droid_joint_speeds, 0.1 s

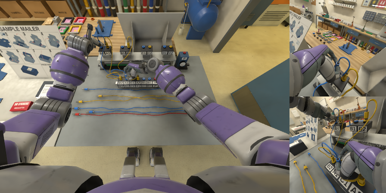R joints 54 6 -42 63 71 -49 3, 509 125 61, -35 63 -69, 88 48 0, 2, tips 17 35 106, 18 59 108, 6 45 63, -10 43 56. L joints 51 26 -18 82 8 -54 90, 685 274 174, 61 -42 -67, -56 -83 0, 2, tips 18 -34 107, 19 -58 108, 7 -45 63, -10 -43 57. Torso joints 488. Base. Head 0 63. Camera 118 0 559, 45 0 -89, 0 -100 0

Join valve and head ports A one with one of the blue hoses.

[0.01, -0.05, 0.02, -0.16, 0.06, 0.03, -0.14, 1.00, 0.006, 0.029, -0.030, 0.010, -0.021, -0.025, 0.000, 0.000, 0.000, 0.000, 0.000, 0.000, 0.00, -0.01, 0.00, -0.09, 0.00, 0.09, -0.01, 1.00, 0.000, 0.000, 0.000, 0.000, 0.000, 0.000, 0.000, 0.000, 0.000, 0.000, 0.000, 0.000, -0.001, 0.000, 0.000, 0.00, 0.00, 0.00]
